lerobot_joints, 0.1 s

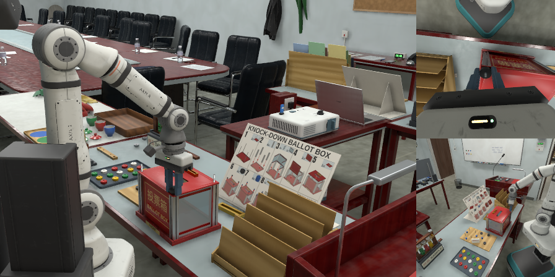R joints 52 -7 138 0 49 167, 239 -232 181, 0 0 -100, 63 78 0, 26. Torso joints 447. Base. Camera -964 -350 755, 95 1 -32, 2 -100 2
{"j1.pos": 52.3, "j2.pos": -7.0, "j3.pos": 138.0, "j4.pos": 0.1, "j5.pos": 48.9, "j6.pos": 166.6, "grip.pos": 23, "t1.pos": 446.9, "forward.pos": 0.0, "left.pos": 0.0, "turn_left.pos": 0.0}

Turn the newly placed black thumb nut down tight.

{"j1.pos": 52.3, "j2.pos": -7.0, "j3.pos": 138.0, "j4.pos": 0.1, "j5.pos": 48.8, "j6.pos": 167.8, "grip.pos": 0, "t1.pos": 446.9, "forward.pos": 0.1, "left.pos": 0.0, "turn_left.pos": 0.0}
